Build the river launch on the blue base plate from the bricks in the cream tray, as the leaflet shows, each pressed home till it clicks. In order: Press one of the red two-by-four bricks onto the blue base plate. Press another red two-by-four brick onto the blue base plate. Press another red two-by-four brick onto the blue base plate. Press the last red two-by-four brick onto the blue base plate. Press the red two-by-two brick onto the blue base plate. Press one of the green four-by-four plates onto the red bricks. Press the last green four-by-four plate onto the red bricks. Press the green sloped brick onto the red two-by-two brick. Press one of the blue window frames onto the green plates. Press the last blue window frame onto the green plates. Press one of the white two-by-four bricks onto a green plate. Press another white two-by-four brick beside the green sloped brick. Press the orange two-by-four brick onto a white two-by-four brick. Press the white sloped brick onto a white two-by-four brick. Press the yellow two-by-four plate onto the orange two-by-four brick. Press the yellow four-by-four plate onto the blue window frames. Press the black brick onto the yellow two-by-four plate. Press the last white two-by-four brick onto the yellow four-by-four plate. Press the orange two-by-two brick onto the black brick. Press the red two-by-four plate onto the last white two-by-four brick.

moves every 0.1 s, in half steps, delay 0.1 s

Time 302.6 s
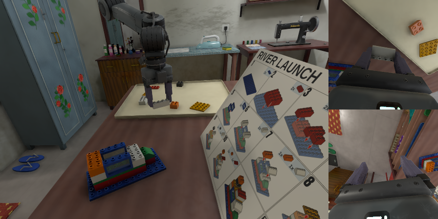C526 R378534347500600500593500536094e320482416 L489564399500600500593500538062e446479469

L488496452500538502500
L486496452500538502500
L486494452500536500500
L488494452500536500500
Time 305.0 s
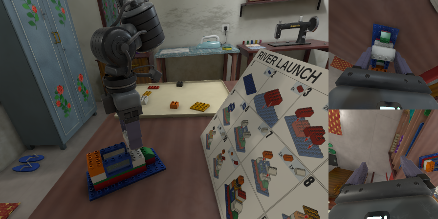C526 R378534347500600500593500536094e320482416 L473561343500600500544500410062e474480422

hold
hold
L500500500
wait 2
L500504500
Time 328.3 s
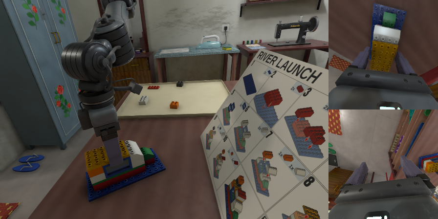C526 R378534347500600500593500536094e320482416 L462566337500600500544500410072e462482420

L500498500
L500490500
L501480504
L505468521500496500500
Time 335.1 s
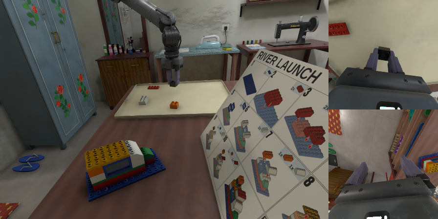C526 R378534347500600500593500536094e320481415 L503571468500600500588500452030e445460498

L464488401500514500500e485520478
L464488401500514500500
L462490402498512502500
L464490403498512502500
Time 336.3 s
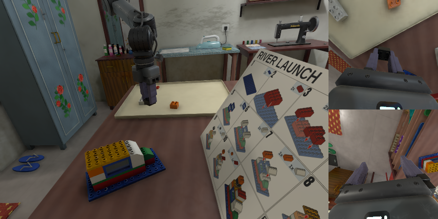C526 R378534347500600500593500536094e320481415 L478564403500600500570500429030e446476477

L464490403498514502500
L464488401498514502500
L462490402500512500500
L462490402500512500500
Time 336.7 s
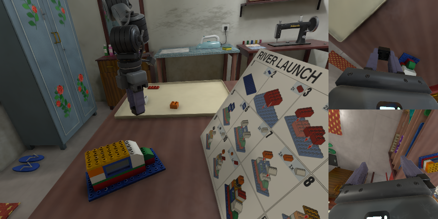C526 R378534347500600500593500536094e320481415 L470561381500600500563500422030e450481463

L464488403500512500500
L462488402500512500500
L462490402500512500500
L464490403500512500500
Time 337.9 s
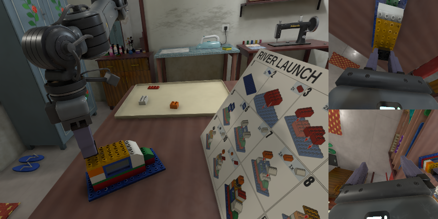C526 R378534347500600500593500536094e320481415 L451559332500600500545500411030e456483417

L500502502
hold
L500502500
hold
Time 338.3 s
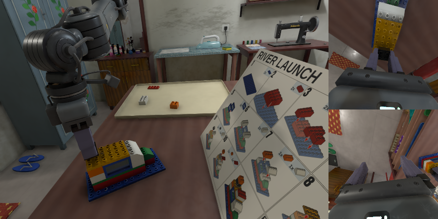C526 R378534347500600500593500536094e320481416 L451559332500600500545500411030e456483418

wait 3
L500502500
L500506500
L500510500
L500510500
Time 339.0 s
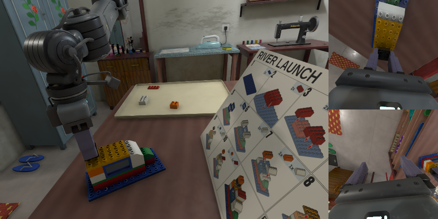C526 R378534347500600500593500536094e320481416 L451560332500600500545500411030e456482417

L500508500
L498508500
L498512502
L498516504500500502500
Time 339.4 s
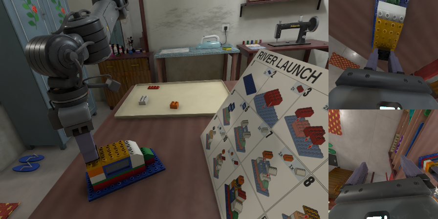C526 R378534347500600500593500536094e320481416 L451562332500600500545500410030e457482417

L495520505
L495518505500500500500
hold
hold
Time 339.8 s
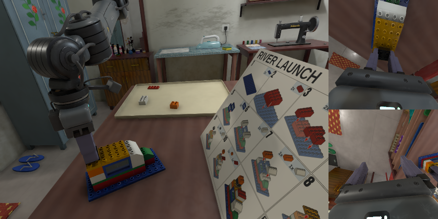C526 R378534347500600500593500536094e320481415 L451562332500600500544500410030e457482417

L498508502
L500502500500500502510
L500500500500500500509
hold
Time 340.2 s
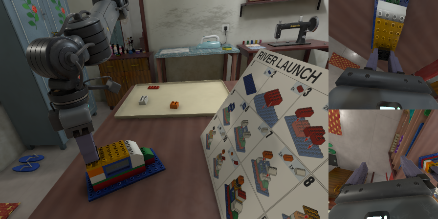C526 R378534347500600500593500536094e320482416 L451562332500600500544500410030e457482417

hold
hold
hold
L500498500
L500488500
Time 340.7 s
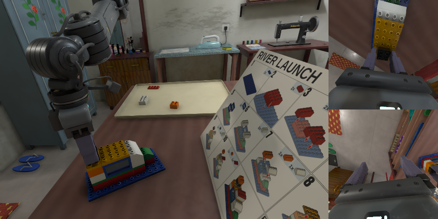C526 R378534347500600500593500536094e320481416 L451562332500600500544500410039e457482417

L500476502
L501456508500502502500
L503442523500504502500
L508450551500506500500
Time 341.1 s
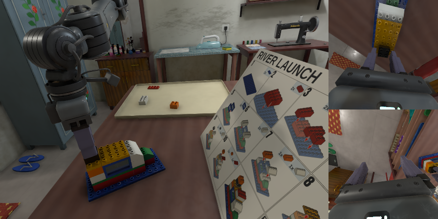C526 R378534347500600500593500536094e320481416 L451557333500600500544500410039e455483419

L510468578500510498536
L512490598502514500500
L513508604502516500500
L515520607500516500500
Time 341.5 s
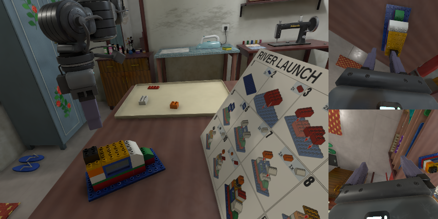C526 R378534347500600500593500536094e320481416 L453549348500600500537500407039e449485435

L514524609500516500500
L515524607500514500500
L513524604500514500500e518478597
L513526606502516500500e526470594
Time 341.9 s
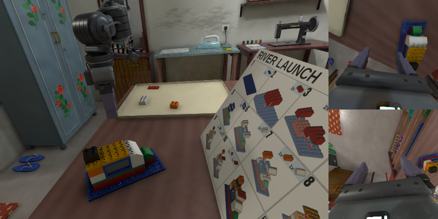C526 R378534347500600500593500536094e320481416 L456554371500600500526500403075e451483456

L513526606502516500500e541462590
L513524604500514500500e555454588
L515524607500514500500
L515524607500514500500
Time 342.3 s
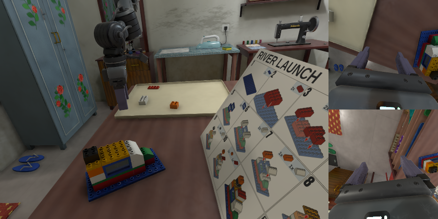C526 R378534347500600500593500536094e320481416 L459559395500600500515500401075e460475477

L513524604500516500500
L513524604500516500500e557434556
L513524604500514500500
L511526606500514502500
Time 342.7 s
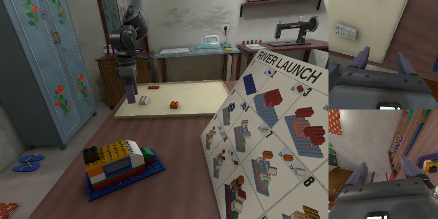C526 R378534347500600500593500536094e320482416 L463564418500600500503500400075e475461491

L515526603500514500500
L514524593500514500500
L508524576500512500500
L506522551
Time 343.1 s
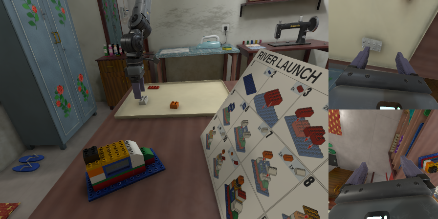C526 R378534347500600500593500536094e320482416 L466570440500600500492500400075e484448498

L503516527500504500500
L501510510
L500506502
L500504500
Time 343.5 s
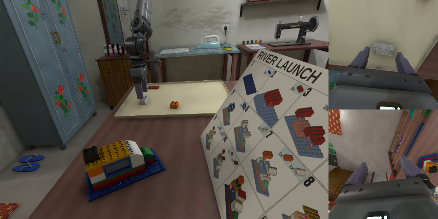C526 R378534347500600500593500536094e320482416 L466574448500600500488500401075e485446499

hold
hold
hold
L498512500
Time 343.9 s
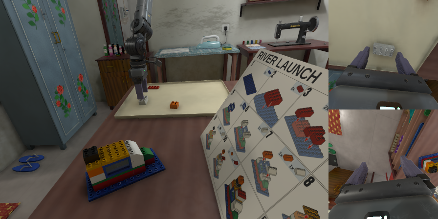C526 R378534347500600500593500536094e320482416 L467574448500600500488500401075e485447499

L498522498e482518496
L500526498
L500524500
L502518500
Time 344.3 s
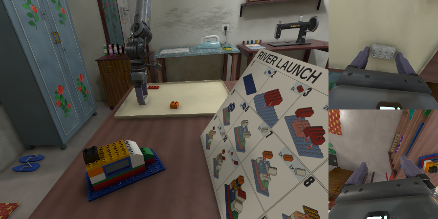C526 R378534347500600500593500536094e320481416 L466579448500600500488500401075e482450498

L500510500
hold
L500500500
L502500500500498500476
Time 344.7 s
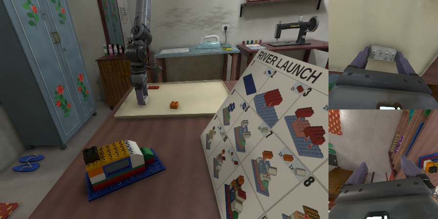C526 R378534347500600500593500536094e320481416 L466581448500600500488500401075e481451497

hold
hold
hold
hold
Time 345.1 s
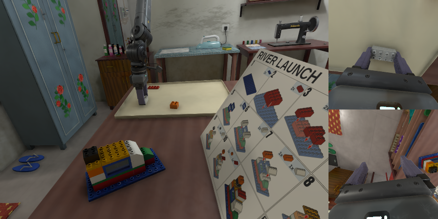C526 R378534347500600500593500536094e320481416 L467581448500600500489500401062e481451497

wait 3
L500488500
L498478498
L500472486
L500470466500496500500
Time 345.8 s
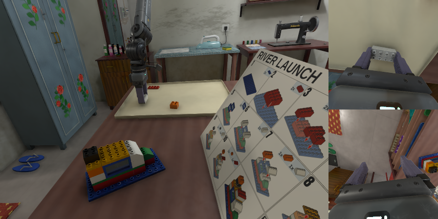C526 R378534347500600500593500536094e320481416 L466578448500600500489500401062e482450498

L500470437500490500500
L499470413500486500500
L499474399502486500500
L501476395500484500500e464558463
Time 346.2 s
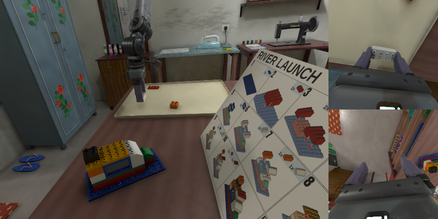C526 R378534347500600500593500536094e320481416 L466572435500600500496500400062e482452496

L500478393500484500500e455562456
L498480393500484500500e453564446
L500480391500484500500e450566435
L500478391500484500500e445564426
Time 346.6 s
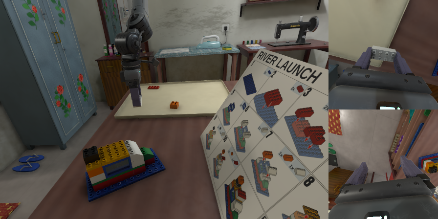C526 R378534347500600500593500536094e320481415 L466567412500600500508500400062e473465486

L500478393500484500500e444558418
L500478393500484500500e447552412
L500480393500484500500
L500480393500484500500
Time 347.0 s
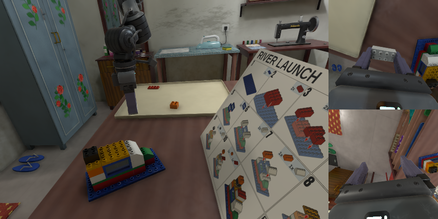C526 R378534347500600500593500536094e320481415 L466562388500600500520500402062e461479469

L500478393500484498500
L500478393500484498500
L500478393500484500500
L499480395500484500500
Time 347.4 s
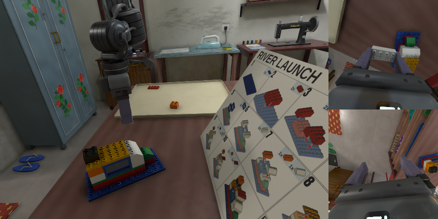C526 R378534347500600500593500536094e320482415 L466557364500600500532500405062e455485447

L500484405500484500500
L502490422498488500500
L501500448498492500500
L502506470
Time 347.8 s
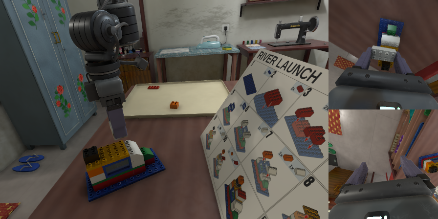C526 R378534346500600500593500536094e320482415 L466554343500600500542500409062e456485428

L500508488500498500500
L501506496
L500506500
hold
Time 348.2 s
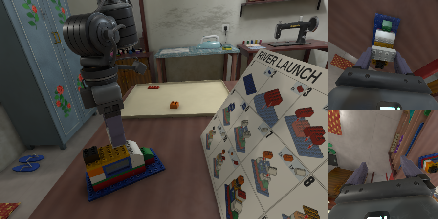C526 R378534347500600500593500536094e320482416 L466555339500600500544500410062e458484424

hold
hold
hold
L498512500
L498522500
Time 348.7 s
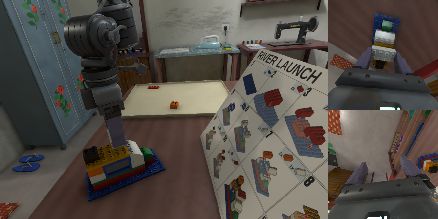C526 R378534347500600500593500536094e320482416 L466556339500600500544500410062e458484424

L500524502
L502522500
L502518500
L500510500
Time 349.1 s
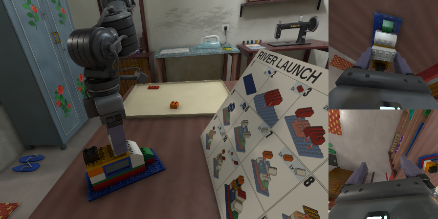C526 R378534347500600500593500536094e320482416 L466561339500600500544500410062e461483423

L498512504
L495518505
L493524507
L493530509
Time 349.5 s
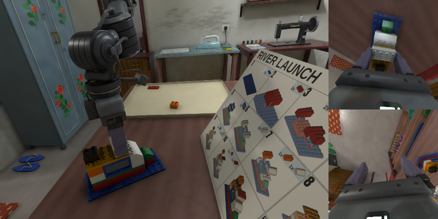C526 R378534347500600500593500536094e320481416 L466562339500600500544500410062e461483423

L493528509
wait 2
L495514505
L500504502500500500510
L500500500502500500509
